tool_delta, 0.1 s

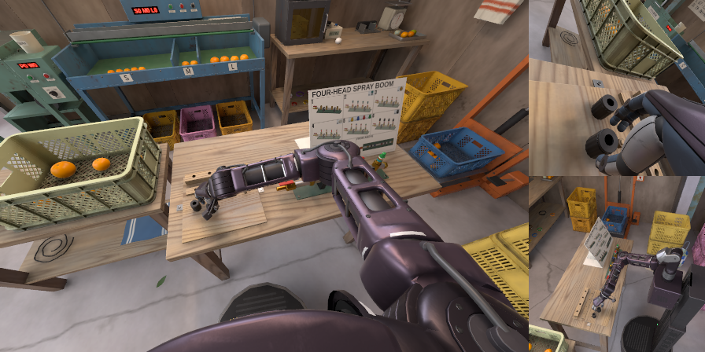R -183 525 290, 0 100 0, -85 -1 53, 38, tips 13 14 104, 20 65 105, 5 65 105, -9 34 55, -18 33 50. Base. Head -9 52. Camera 568, 0 79 61, 100 0 0

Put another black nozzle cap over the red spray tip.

R500500510t499500501r500500500l500500500 B500500500
